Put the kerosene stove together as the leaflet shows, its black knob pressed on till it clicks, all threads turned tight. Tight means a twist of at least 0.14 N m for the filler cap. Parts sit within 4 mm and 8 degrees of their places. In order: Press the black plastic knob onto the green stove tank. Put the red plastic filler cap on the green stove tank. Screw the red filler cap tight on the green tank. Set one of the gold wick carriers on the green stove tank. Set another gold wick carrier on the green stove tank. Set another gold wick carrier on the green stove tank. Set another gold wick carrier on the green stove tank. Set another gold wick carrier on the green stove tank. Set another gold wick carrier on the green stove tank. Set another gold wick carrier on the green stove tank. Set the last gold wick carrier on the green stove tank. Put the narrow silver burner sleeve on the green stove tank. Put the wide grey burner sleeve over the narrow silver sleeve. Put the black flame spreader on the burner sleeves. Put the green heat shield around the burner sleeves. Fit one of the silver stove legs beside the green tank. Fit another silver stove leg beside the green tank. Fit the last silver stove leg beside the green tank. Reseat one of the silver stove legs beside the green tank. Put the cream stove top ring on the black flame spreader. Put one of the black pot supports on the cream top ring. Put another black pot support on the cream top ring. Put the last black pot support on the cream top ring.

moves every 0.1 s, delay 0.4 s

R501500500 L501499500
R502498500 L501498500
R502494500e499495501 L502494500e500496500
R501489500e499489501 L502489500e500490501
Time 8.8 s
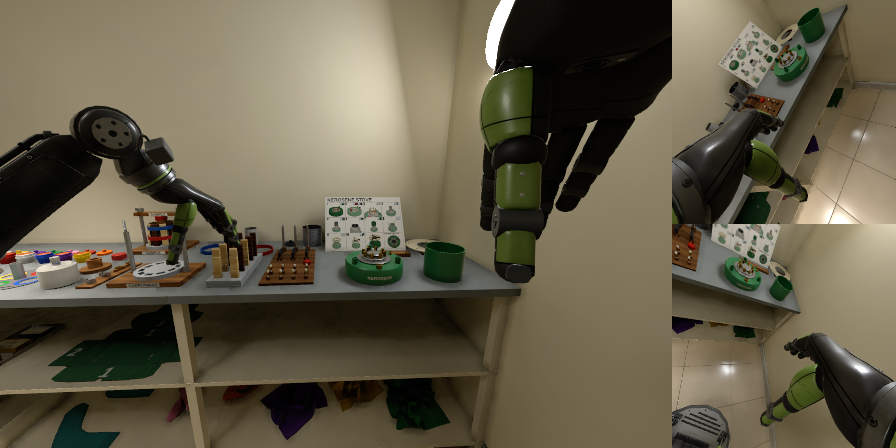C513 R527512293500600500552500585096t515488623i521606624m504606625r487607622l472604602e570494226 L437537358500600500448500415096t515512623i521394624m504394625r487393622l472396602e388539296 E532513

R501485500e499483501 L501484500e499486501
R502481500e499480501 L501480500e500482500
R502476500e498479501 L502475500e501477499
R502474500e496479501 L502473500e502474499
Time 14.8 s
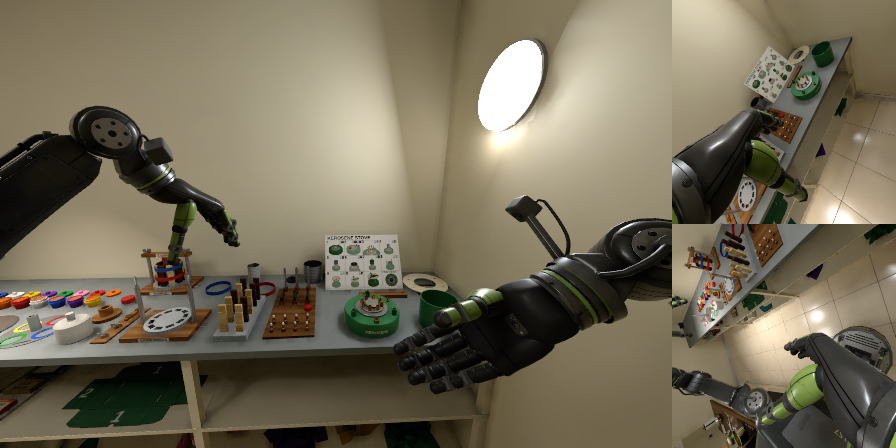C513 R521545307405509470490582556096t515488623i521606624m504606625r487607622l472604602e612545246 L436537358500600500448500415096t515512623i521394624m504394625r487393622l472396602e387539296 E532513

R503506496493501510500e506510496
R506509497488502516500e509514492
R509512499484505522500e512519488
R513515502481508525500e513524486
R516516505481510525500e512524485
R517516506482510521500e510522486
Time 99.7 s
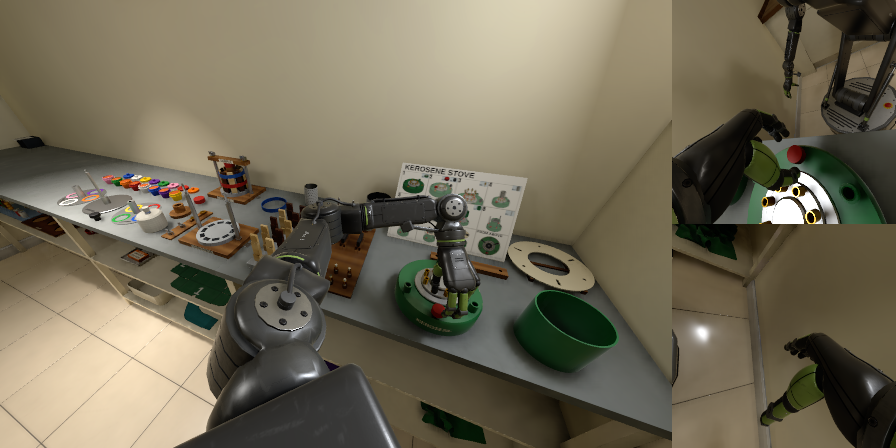C535 R576734177497597477588513546096t515488623i521606624m504606625r487607622l472604602e506632156 L562620338500600499489501599051t516486624i524421625m506420625r490460566l479461560e490577360 E566535

Le507521491
L499499499e508522489
Le509521488
L500500499e510521487
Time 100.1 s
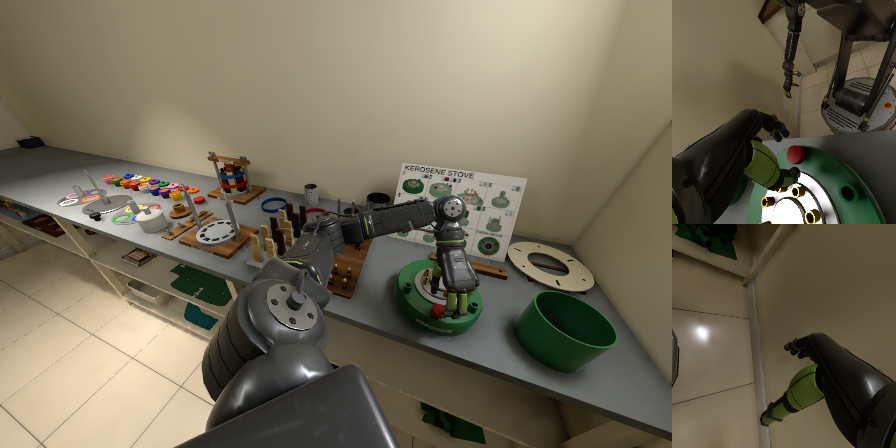C535 R576735177497597477588513546096t515488623i521606624m504606625r487607622l472604602e506632156 L562621338500600499489501599051t516486624i524421625m506420625r490460566l479461560e492586357 E566535

Le509516489
hold
L499499499
hold
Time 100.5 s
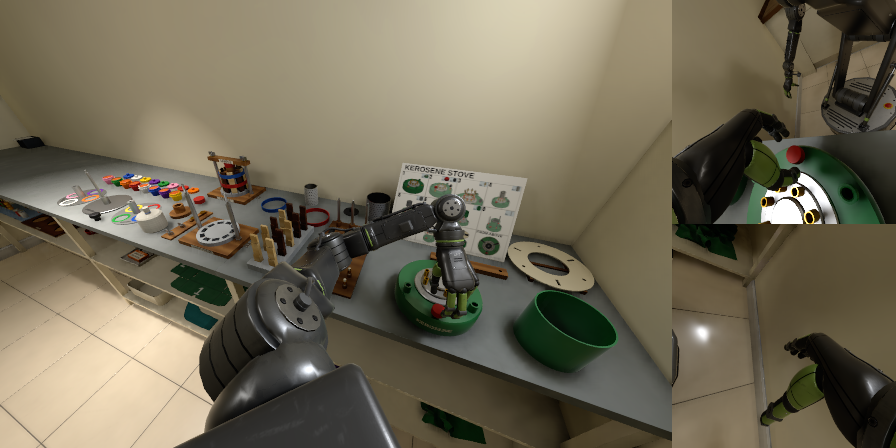C535 R576735177497597477588513546096t515488623i521606624m504606625r487607622l472604602e506632156 L562620338500600499489501599051t516486624i524421625m506420625r490460566l479461560e495596353 E566535

hold
L497499499500499500500t499499500i500501500
L483498499497493499500t499495500i500505500m500504500e473499506
L467498498493488498500
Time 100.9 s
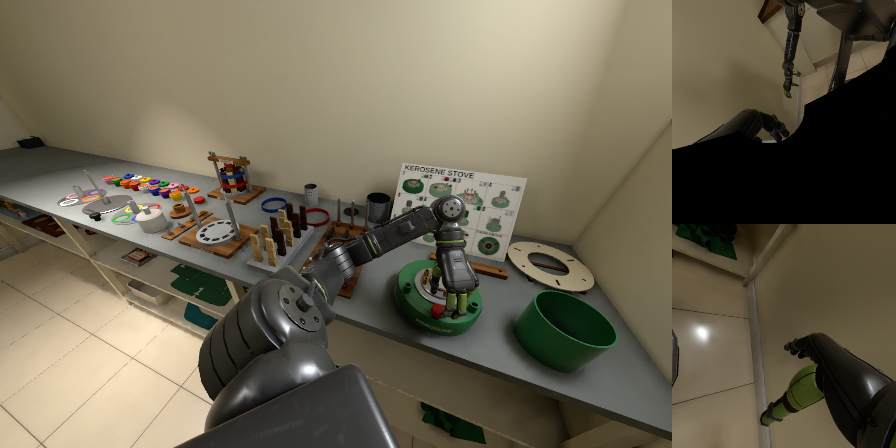C535 R576735177497597477588513546096t515488623i521606624m504606625r487607622l472604602e506632156 L562621338500600499489501599051t516486624i524421625m506420625r490460566l479461560e497600350 E566535

L458498498492486497500t500495500i500505500m500504500
L458498498492485497500t500496500i500504500m500504500
L460498497492485497500t500497500m500504500e441499492
L462498499493484497500t500496500i500502500m500502500l500500499e447509482
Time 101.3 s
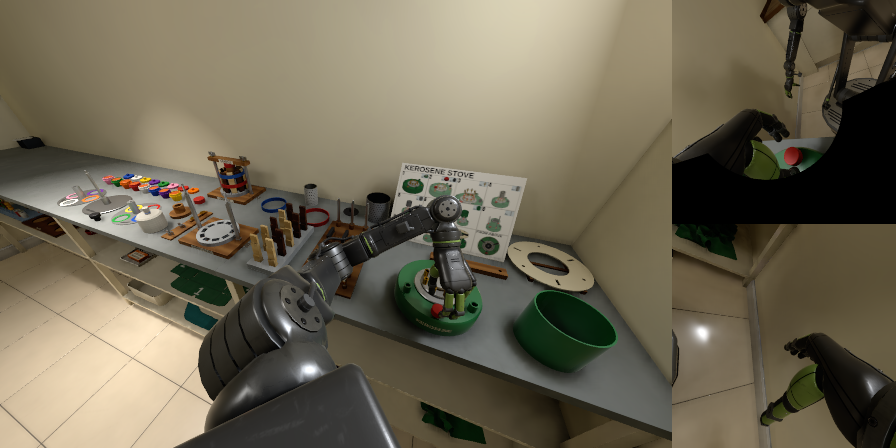C535 R575735177497597478588513546096t515488623i521606624m504606625r487607622l472604602e505632156 L559621338500600498484502599048t515484624i524422625m506421625r490460566l479461560e492600351 E566535

L462499502494482498500t500499500m500501500l499500500e451515474
L462500503494480499500t501494499i500504499m500503499r500500499l500500499
L460500506495477499500t500499500i500501500m500500501r499500500l500500501
L459501509497473499500t500501500i500499500m500500501
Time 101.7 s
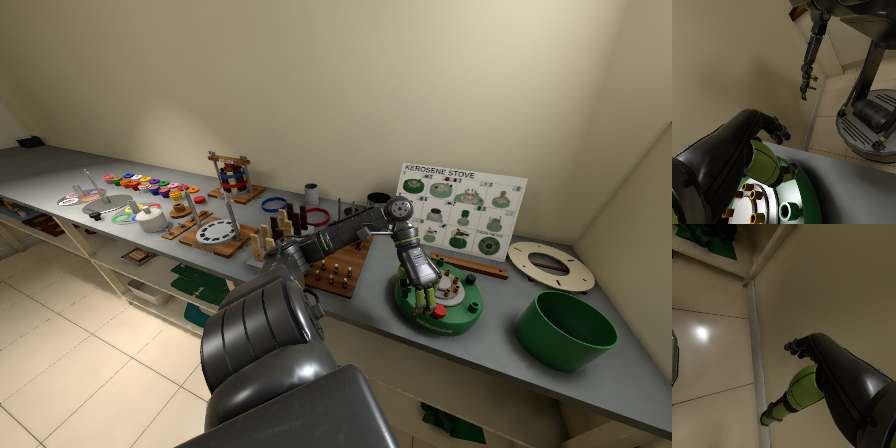C535 R576734177497597478588513546096t515488623i521606624m504606625r487607622l472604602e506632156 L542620336507599486464515592037t515479624i524428625m506427625r490460566l479461560e466599351 E566535

L461501510498472500500r500500501
L464501511499472501500
L468501512499472501500
L470501513499472501500l500500499
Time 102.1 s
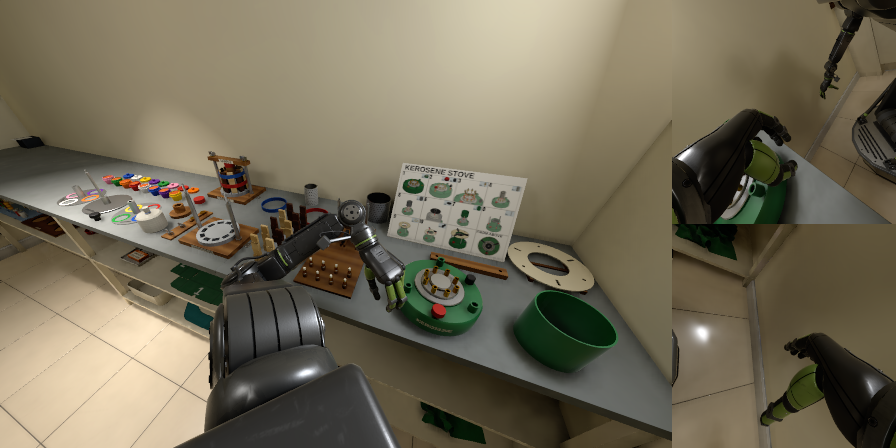C535 R576735177497597478588513546096t515488623i521606624m504606625r487607622l472604602e506632156 L525619338516597481438525575030t515475624i524431625m506429625r490460566l479461559e445607337 E566535

L472501514499472501500
L474501514499472502500
L476502515499472503500
L478502516499472503500
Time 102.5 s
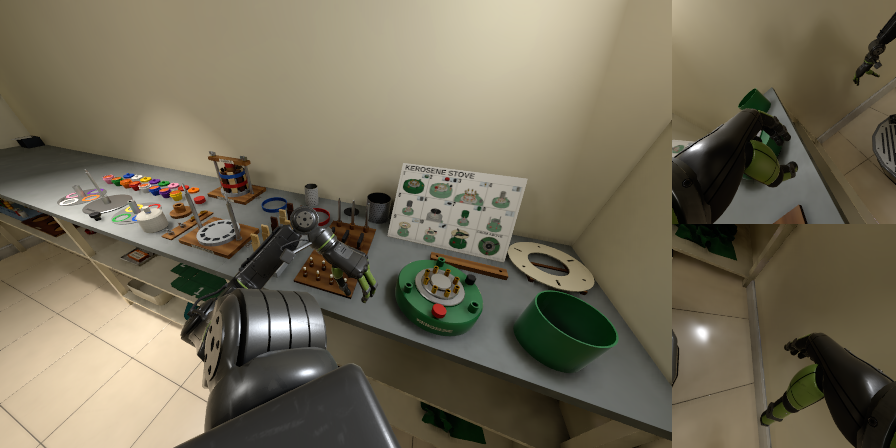C535 R576735177498597478588513546096t515488623i521606624m504606625r487607622l472604602e507632156 L510619344524596488413527542034t515477624i524429625m506428626r490460567l479461560e433614317 E566535

L479502517498472503500
L481503517498473504500
L482503518498472504500
L484503519497472504500
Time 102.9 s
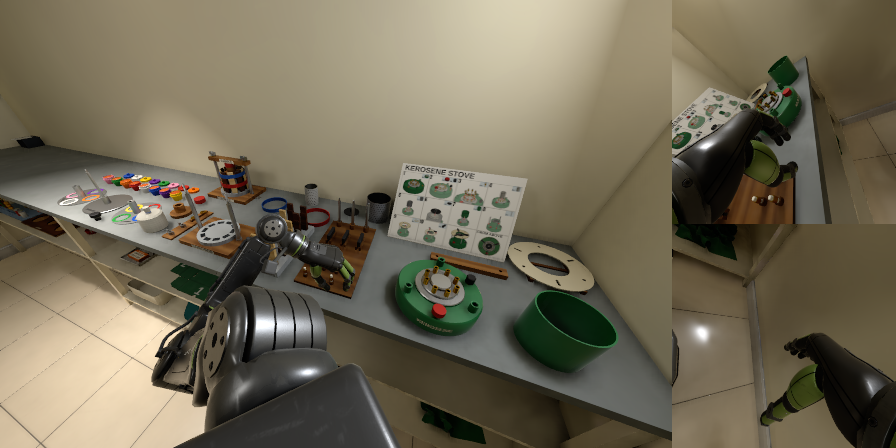C535 R576735177498597478588513546096t515488623i521606624m504606625r487607622l472604602e507632156 L498620351525597497403525502034t515477624i524429625m506428626r490460567l478461559e429617302 E566535

L485504520497472504500e503503496
L486504520497473505500e504503501
L487504520496472505500e503502506
L488504521496473505500e503501510
